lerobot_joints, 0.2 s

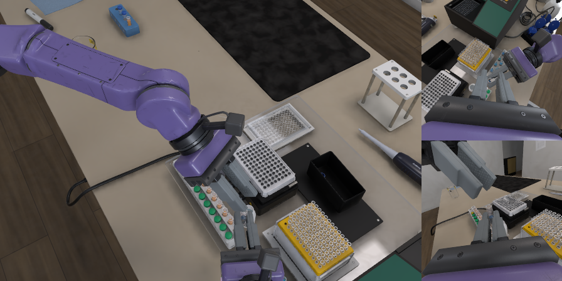R joints 74 55 96 106 138 14 -67, 581 -42 130, 46 87 -18, 88 -47 0, 10. L joints 114 30 75 90 106 51 -25, 581 -32 201, 29 -63 -72, -91 -42 0, 22. Torso joints 576. Camera 361 -298 806, 31 52 -80, 85 -53 -1
{"right_j1.pos": 73.6, "right_j2.pos": 54.6, "right_j3.pos": 95.9, "right_j4.pos": 106.0, "right_j5.pos": 137.6, "right_j6.pos": 13.9, "right_j7.pos": -67.1, "right_grip.pos": 10, "left_j1.pos": 114.3, "left_j2.pos": 29.9, "left_j3.pos": 74.9, "left_j4.pos": 90.3, "left_j5.pos": 105.5, "left_j6.pos": 51.2, "left_j7.pos": -25.2, "left_grip.pos": 24, "t1.pos": 575.6}

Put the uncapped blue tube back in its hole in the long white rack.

{"right_j1.pos": 73.6, "right_j2.pos": 54.7, "right_j3.pos": 95.9, "right_j4.pos": 106.1, "right_j5.pos": 137.6, "right_j6.pos": 13.9, "right_j7.pos": -67.1, "right_grip.pos": 7, "left_j1.pos": 114.3, "left_j2.pos": 29.9, "left_j3.pos": 75.0, "left_j4.pos": 90.2, "left_j5.pos": 105.6, "left_j6.pos": 51.4, "left_j7.pos": -25.5, "left_grip.pos": 24, "t1.pos": 575.6}
